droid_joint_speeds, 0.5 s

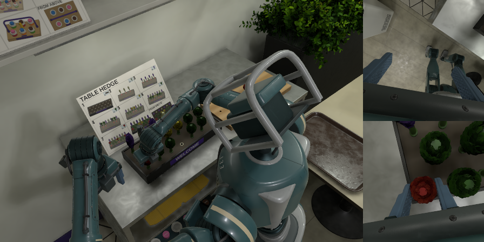R joints 88 9 -92 94 67 -92 102, 475 17 951, 33 -10 -94, -29 -96 0, 42. L joints 129 64 -94 110 117 -112 50, 361 298 1183, 1 0 -100, 0 -100 0, 110. Torso joints 398. Base. Camera -81 519 1897, 41 -57 -71, -84 -53 -6

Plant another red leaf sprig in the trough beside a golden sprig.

[0.00, 0.00, 0.00, -0.01, 0.00, 0.00, 0.00, 0.48, 0.00, 0.00, 0.00, 0.00, 0.00, 0.00, 0.00, 0.00, 0.000, 0.000, 0.000, 0.000]
